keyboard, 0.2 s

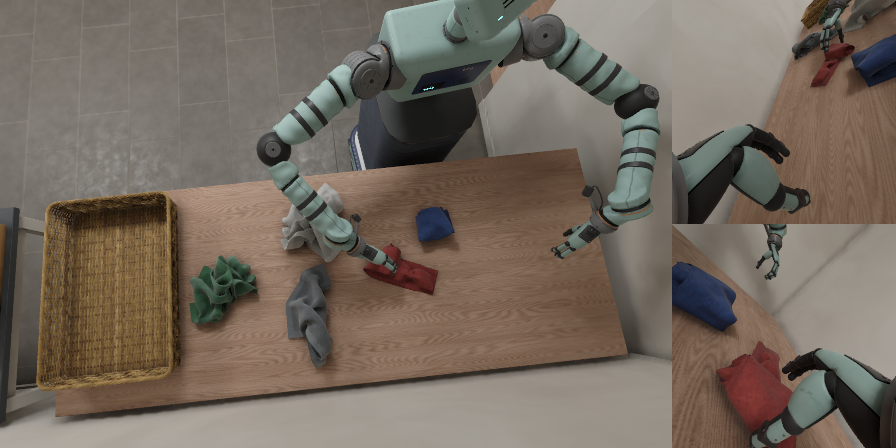R 130 1144 107, 32 93 -18, 79 -37 -49, 75, tips 12 -4 105, 18 84 105, 3 83 105. L 627 1035 152, 0 100 0, 61 0 79, 46, tips 13 -10 105, 18 -69 106, 3 -69 106. Base. Camera 1186, -1 98 20, 100 1 0

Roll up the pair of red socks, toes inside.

R> d1 f8 x1
